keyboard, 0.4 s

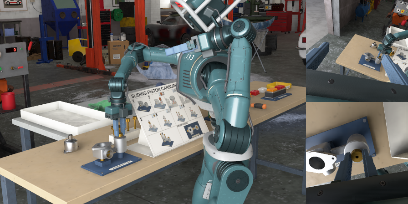R -154 539 1652, 0 100 1, 75 -1 67, 22. L 74 147 1244, -86 29 42, 46 7 89, 110. Base. Camera 659, -1 24 97, 100 2 0

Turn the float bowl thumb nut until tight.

R> e25 x6
